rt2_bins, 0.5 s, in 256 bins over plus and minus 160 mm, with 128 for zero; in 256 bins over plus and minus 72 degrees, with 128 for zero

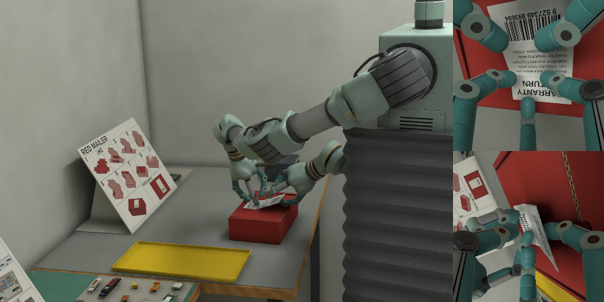R 460 -113 890, 81 -10 -58, -35 71 -61, 28, tips 0 -21 146, 20 14 146, -18 10 146. L 525 -110 872, -16 -30 -94, -53 83 -17, 31, tips 0 24 147, 20 -12 147, -19 -12 147. Base. Camera -214 1444 1520, 45 -85 -28, -89 -46 -5

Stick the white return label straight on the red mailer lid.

0 126 128 130 128 128 128 194 128 128 128 129 127 129 128 128 128 128 128 128 128 128 128 192 128 129 127 128 128 128 128 128 128 128 128 128
